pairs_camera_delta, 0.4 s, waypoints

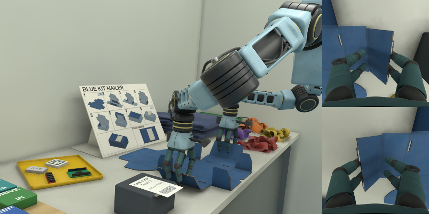R 270 165 1329, -7 99 15, -53 9 -84, 41, tips 19 -29 131, 19 28 131, -19 28 131, -19 -29 131. L 56 203 988, -6 99 15, -54 9 -84, 40, tips 19 29 131, 19 -28 131, -19 -28 131, -19 29 131. Base. Camera 392, 6 -99 -15

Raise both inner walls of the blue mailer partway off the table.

R: position x=-13 y=-18 z=-26 rotation rx=-7.0 ry=-1.1 rz=+4.3 grip=-1 thumb thumb_x=+0 thumb_y=+0 thumb_z=+0 index index_x=+0 index_y=+0 index_z=+0 middle middle_x=+0 middle_y=+0 middle_z=+0 ring ring_x=+0 ring_y=+1 ring_z=+0 | L: position x=+16 y=-23 z=+20 rotation rx=+6.8 ry=+1.1 rz=-4.6 thumb thumb_x=+1 thumb_y=-1 thumb_z=+0 index index_x=+0 index_y=+0 index_z=+0 middle middle_x=+0 middle_y=+0 middle_z=+0 ring ring_x=+0 ring_y=-1 ring_z=+0
